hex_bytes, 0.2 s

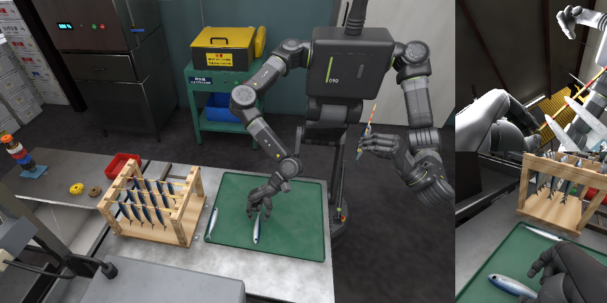R 57 824 527, -4 91 -41, -99 2 15, 16, tips 15 25 124, 15 69 125, 6 44 74, -10 40 66, -22 39 60. L 377 544 596, -80 18 58, 6 98 -21, 0, tips 15 -39 124, 21 -54 126, 4 -51 125, -13 -48 122, -27 -49 109. Base. Camera 876, -4 68 73, 100 7 0

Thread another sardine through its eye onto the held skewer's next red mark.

80581980E7DC817811D53800800800800800800800800800800800800800800800800800800800800800FF6800800800800800800800800800800800800800800800800800800
